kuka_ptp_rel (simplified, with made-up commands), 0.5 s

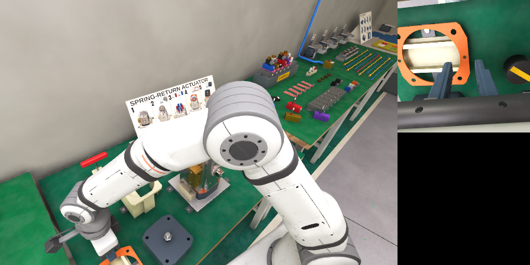R joints -53 34 103 4 46 -50, 364 424 804, -8 -2 -100, 98 17 -8, 31. Torso joints 393. Base. Camera 59 390 1451, 61 -46 -65, -54 -84 8

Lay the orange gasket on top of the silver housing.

PTP_REL {A1 -0.03, A2 1.15, A3 0.17, A4 0.10, A5 -1.30, A6 -0.10}
